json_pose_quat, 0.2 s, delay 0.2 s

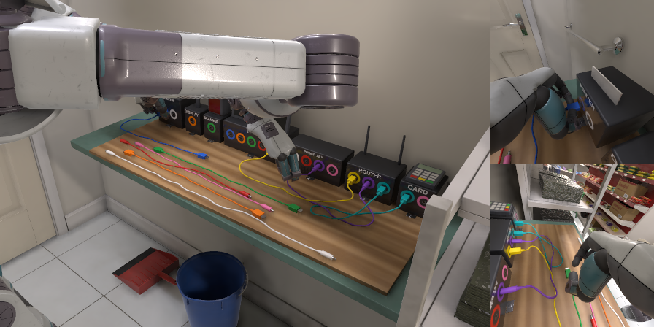R 623 -289 102, 24 -16 -96, -53 -85 1, 4, tips 24 40 132, 27 76 134, 9 54 92. L 729 353 55, 46 5 -88, 1 -100 -5, 5, tips 26 -38 133, 28 -70 136, 9 -56 78. Base. Camera -223 -839 730, 66 55 -51, 64 -77 0
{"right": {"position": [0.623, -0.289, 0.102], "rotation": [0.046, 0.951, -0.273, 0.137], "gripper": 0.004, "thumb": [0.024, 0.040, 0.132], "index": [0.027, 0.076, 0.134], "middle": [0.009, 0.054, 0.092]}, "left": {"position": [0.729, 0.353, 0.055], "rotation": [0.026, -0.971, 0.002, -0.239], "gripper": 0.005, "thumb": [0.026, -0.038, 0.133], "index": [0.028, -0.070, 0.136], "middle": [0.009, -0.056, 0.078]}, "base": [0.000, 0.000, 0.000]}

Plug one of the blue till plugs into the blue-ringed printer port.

{"right": {"position": [0.611, -0.243, 0.099], "rotation": [0.065, 0.900, -0.412, 0.125], "gripper": 0.008, "thumb": [0.024, 0.038, 0.133], "index": [0.026, 0.078, 0.135], "middle": [0.008, 0.054, 0.093]}, "left": {"gripper": 0.000, "thumb": [0.027, -0.048, 0.129], "index": [0.029, -0.061, 0.130]}}
